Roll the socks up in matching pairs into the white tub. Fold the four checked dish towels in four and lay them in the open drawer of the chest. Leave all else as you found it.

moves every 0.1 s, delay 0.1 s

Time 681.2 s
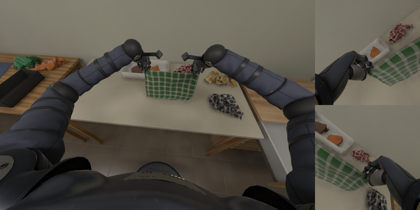C555 R554598373502599512512488599000t516547622i525556625m504556624r488552622l473554609e611565289 L485598382501599512488512401000t517450621i530446625m505444625r488449622l472448609e413576313 E508555

R501491513 L501492512501499500500
R501494510501500500500 L500493509
hold
hold
hold
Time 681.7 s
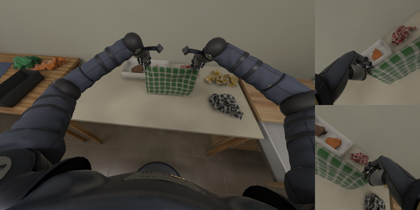C555 R554595378501599513511487599000t516547622i525556625m504556624r488552622l473554609e609563292 L485595386501599513489513401000t517450621i530446625m505444625r488449622l472448609e415574315 E508555

hold
R500500500
hold
B506500500
B519500500
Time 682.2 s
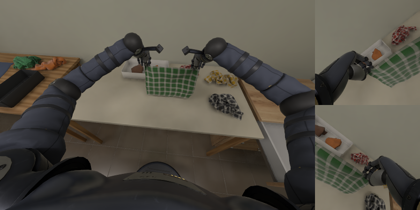C555 R554595379501599513511487598000t516547622i525556625m504556624r488552622l473554609e609563292 L485595386501599513489513401000t517450621i530446625m505444625r488449622l472448609e415574315 E508555

B534500500
B542500500
B540500501
B530500501
B515500500
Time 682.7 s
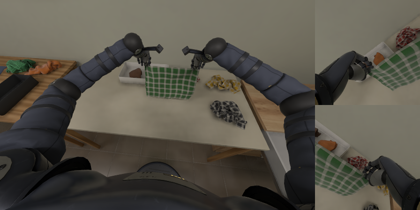C556 R554596378501599512511487599000t516547622i526556625m504556624r488552622l473554609e608563287 L485596385501599512489512401000t517450621i530446625m505444625r488450622l472448609e415574311 E508555

hold
hold
hold
hold
hold
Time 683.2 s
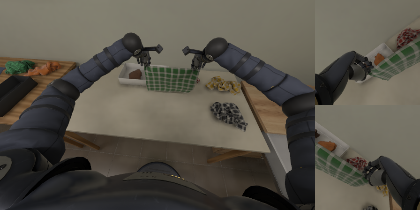C555 R554594378502599514511486598000t516547622i526556625m504556624r488552622l473554609e610563293 L485593385501599514489514402000t517450621i530446625m505444625r488450622l472448609e414574316 E508555

hold
hold
hold
R499495494
R499497496 L499497496
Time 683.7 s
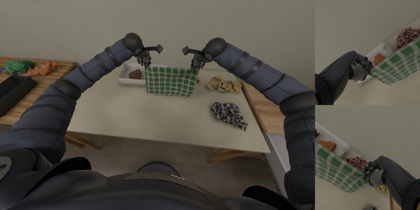C555 R554595378501599513511487599000t516547622i526556625m504556624r488552622l473554609e608563291 L485595386501599513489513401000t517450621i530446625m505444625r488450622l472448609e415574315 E508555

R500504499 L499505499
R501511499 L500512499
R501513495 L500514495
R500512491 L499512491
R499512490 L498511490501500499500
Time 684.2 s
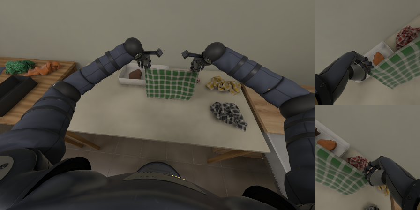C555 R555599376501599513511487599000t516547622i526556625m504556624r488552622l473554609e609565290 L485599384501599513489513401000t517450621i530446625m505444625r488450622l472448609e414576313 E508555

R499513491501499500500 L498512491
R499514491 L499514491501500500500
R500514490501500500500 L499515490501500500500
R499514488502500500500 L499514488502500500500
R498513486 L498514486502500500500
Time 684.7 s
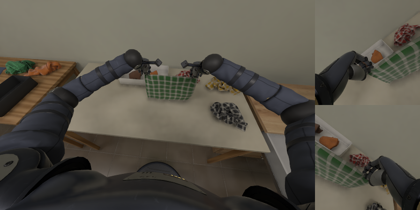C555 R554607371501599515510485598000t516547622i526556625m504556624r488552622l473554609e612569287 L484606379502599515489515402000t517450621i530446625m505444625r488450622l472448609e411580310 E508555

R498513484502500499500 L498514484502500500500
R498514483503500499500 L498514484502500500500
R498516482503500500500 L498515482503500499500
R499516481503500500500e508506489 L498515481503500499500
R498516479503500500500 L498516479503500500500e489507489
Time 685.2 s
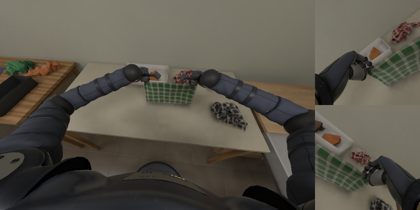C555 R553615362502598520510479597000t516547622i526556625m504556624r488552622l473554609e616575281 L483615369503598520489521403000t517450621i530446625m505444625r488450622l472448609e405587304 E508555

R497516479503500500500 L498516478503500500500
R497517478503500500500 L497518478503500500500
R498518478503500499500 L497518478503500500500
R498519477503500499500 L497518477504500499500
R497518476504500500500 L497518477504500499500
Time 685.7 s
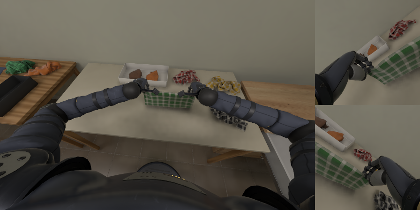C555 R552623351503597526510474596000t516547622i526556625m504556624r488552622l473554609e619580275 L482623359503597526489526404000t517450621i530446625m505444625r488450622l472448609e401590298 E508555

R497518476504500500500 L498519476504500500500
R497519476504500499500 L498519476504500500500
R498519477504500499500e502510487 L497518477504500500500e493508485
R498518477504500499500e502509487 L497518477504500500500e493507486
R497518476504500500500e501511487 L497518476504500499500e494509485
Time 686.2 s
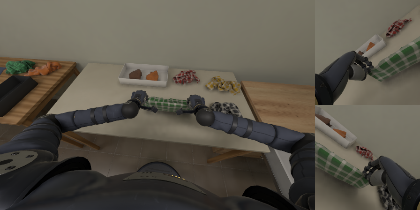C555 R551634338504594534510466593000t516547622i526556625m504556624r488552622l473554609e621588266 L480634345504594534490534407000t517450621i530446625m505444625r488450622l472448609e396597288 E508555

R497518476504500500500 L497519476504500499500e495510484
R498518477504500499500 L498518477504500500500
R498518478505500499500 L498517478505500500500
R498517479505500500500 L498517479505500499500
R498516479505500500500 L497516479505500499500
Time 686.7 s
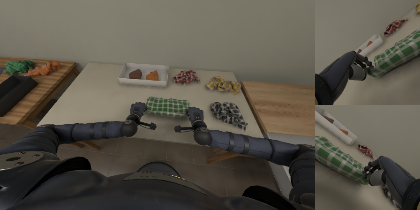C555 R549643327504591541509458590000t516547622i526556625m504556624r488552622l473554609e621593260 L479643334505591541490542410000t517450621i530446625m505444625r488450622l472448609e394601281 E508555

R498515480505500499500 L497516480505500500500
R498515481505500499500 L498515481504500500500
R498514482504500500500e497508492 L498514482504500499500e500505490
R498513483504500500500 L498513483504500499500
R498512484504500499500 L498512484504500500500
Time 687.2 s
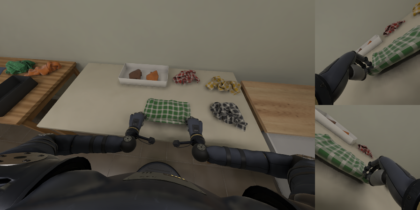C555 R548651317505587549509451587000t516547622i526556625m504556624r488552622l473554609e620599253 L478651324506587549491550414000t517450621i530446625m505444625r488450622l472448609e393605273 E508555

R498511484503500499500 L498511484503500500500
R498510485503500500500 L498510485503500500500
R499510486503500500500 L499510486503500500500
R499510487 L499510486502500500500
R498509487502500499500 L498509487502499499500
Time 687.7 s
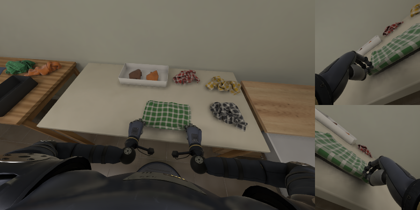C555 R547656309505584554509446583000t516547622i526556625m504556624r488552622l473554609e619603249 L477656316506584554490555417000t517450621i530446625m505444625r488450622l472448609e393608267 E508555

R498509487503500499500 L498509487502500499500
R499508487503500500500e497504497 L498508487502500500500
R499506490 L499506491502500500500
L500503496
hold
